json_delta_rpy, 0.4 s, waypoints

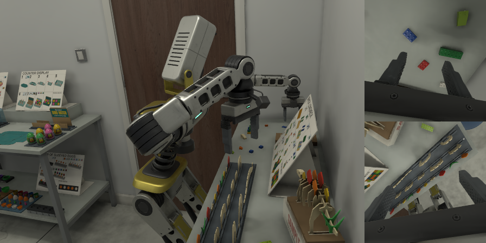R 340 -259 298, 0 0 -100, -41 -91 0, 110. L 422 585 60, 0 0 -100, 98 18 0, 62. Base. Camera 514 -1011 651, -40 85 -34, 92 39 -10

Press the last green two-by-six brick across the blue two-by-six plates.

{"right": {"position": {"x": 0.0, "y": -0.1, "z": -0.1}}, "left": {"position": {"x": 50.2, "y": 15.7, "z": -21.4}, "rotation": {"roll": 0.4, "pitch": -0.4, "yaw": 0.6}}, "base": {"forward": -0.1, "left": -0.1, "turn_left": 0.0}}
